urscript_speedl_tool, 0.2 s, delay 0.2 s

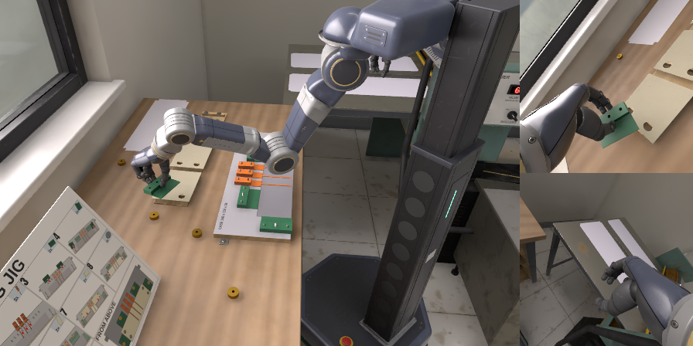R 454 583 1426, 0 100 0, -33 1 94, 37, tips 15 21 125, 24 73 126, 6 72 125, -10 41 66, -21 39 59. L -275 664 852, -1 100 -1, 88 0 -47, 21, tips 16 -28 124, 24 -64 126, 6 -64 125, -10 -42 56, -22 -42 51. Base. Camera 1578, 0 60 80, 100 -1 0

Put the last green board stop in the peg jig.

speedl(in_tool([0.000, 0.000, 0.000, 0.00, 0.00, 0.00]), a=5) # right
rq_move(157) # right
set_thumb([0.000, 0.000, 0.000]) # right
set_index([0.000, 0.000, 0.000]) # right
set_middle([0.000, 0.000, 0.000]) # right
set_ring([0.000, 0.000, 0.000]) # right
set_little([0.000, 0.000, 0.000]) # right
speedl(in_tool([0.233, 0.048, -0.001, -0.02, -0.02, 0.54]), a=5) # left
rq_move(239) # left
set_thumb([0.000, 0.000, 0.000]) # left
set_index([0.000, 0.000, 0.000]) # left
set_middle([0.000, 0.000, 0.000]) # left
set_ring([0.000, 0.000, 0.000]) # left
set_little([0.000, 0.000, 0.000]) # left
set_base([0.000, 0.000, 0.00])
